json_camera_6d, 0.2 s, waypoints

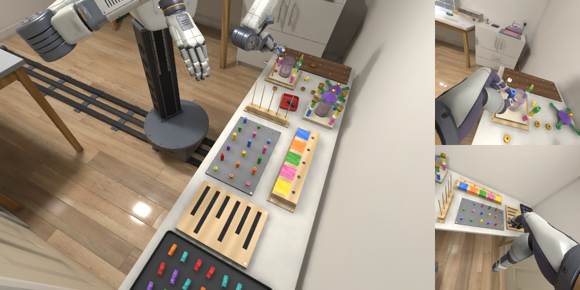R -69 -242 696, -4 58 81, 61 66 -44, 96, tips 15 -12 123, 21 106 124, 4 106 125, -13 107 122, -28 104 102. L 257 -400 997, 76 39 52, -2 82 -58, 2, tips 15 -35 123, 16 -59 125, 6 -44 68, -10 -42 60, -21 -41 54. Base. Camera 1517, 4 -58 -81
{"right": {"position": [-0.069, -0.242, 0.696], "rotation": [0.794, -0.478, 0.376, 0.607, 0.659, -0.444], "gripper": 0.096, "thumb": [0.015, -0.012, 0.123], "index": [0.021, 0.106, 0.124], "middle": [0.004, 0.106, 0.125], "ring": [-0.013, 0.107, 0.122], "little": [-0.028, 0.104, 0.102]}, "left": {"position": [0.257, -0.400, 0.997], "rotation": [0.645, -0.429, -0.632, -0.024, 0.816, -0.578], "gripper": 0.002, "thumb": [0.015, -0.035, 0.123], "index": [0.016, -0.059, 0.125], "middle": [0.006, -0.044, 0.068], "ring": [-0.010, -0.042, 0.060], "little": [-0.021, -0.041, 0.054]}, "base": [0.000, 0.000, 0.000]}

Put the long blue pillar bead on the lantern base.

{"right": {"position": [-0.069, -0.242, 0.696], "rotation": [0.794, -0.478, 0.376, 0.607, 0.659, -0.443], "gripper": 0.096, "thumb": [0.015, -0.012, 0.123], "index": [0.021, 0.106, 0.124], "middle": [0.004, 0.106, 0.125], "ring": [-0.013, 0.107, 0.122], "little": [-0.028, 0.104, 0.102]}, "left": {"position": [0.254, -0.396, 1.001], "rotation": [0.645, -0.429, -0.632, -0.023, 0.816, -0.578], "gripper": 0.000, "thumb": [0.015, -0.037, 0.123], "index": [0.016, -0.056, 0.124], "middle": [0.006, -0.044, 0.068], "ring": [-0.010, -0.042, 0.060], "little": [-0.021, -0.041, 0.054]}, "base": [0.000, 0.000, 0.000]}
